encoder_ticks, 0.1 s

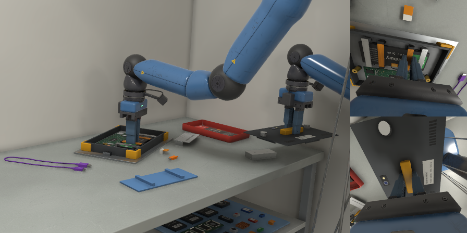R joints -46 18 94 0 -111 -79, 394 112 954, 0 0 -100, -81 -58 0, 21. L joints 49 25 71 0 -97 17, 414 599 897, -1 0 -100, -91 41 1, 13. Torso joints 767. Base. Camera -1107 593 1317, 97 -8 -22, -7 -100 6
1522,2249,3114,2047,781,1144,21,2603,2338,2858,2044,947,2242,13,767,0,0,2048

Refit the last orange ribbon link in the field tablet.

1522,2249,3114,2047,781,1144,0,2604,2339,2857,2046,947,2238,28,767,0,0,2048
